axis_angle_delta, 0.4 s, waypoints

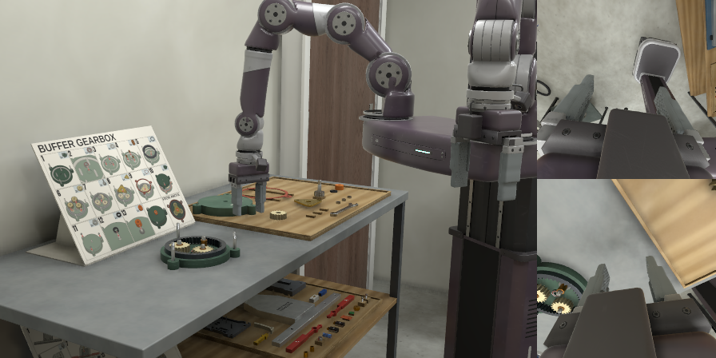R 344 -375 75, 1 0 -100, -99 -13 -1, 58. L 248 340 274, 0 0 -100, 0 -100 0, 94. Base. Camera 973 1088 483, -42 -89 -20, -91 42 1

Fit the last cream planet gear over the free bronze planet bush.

right position: -13.0 -9.6 -0.8; rotation: 0.00 0.17 -0.99 1.5
left position: 0.0 0.0 0.0; rotation: 0.77 -0.63 -0.12 0.1
base: 0.0 0.0 0.0
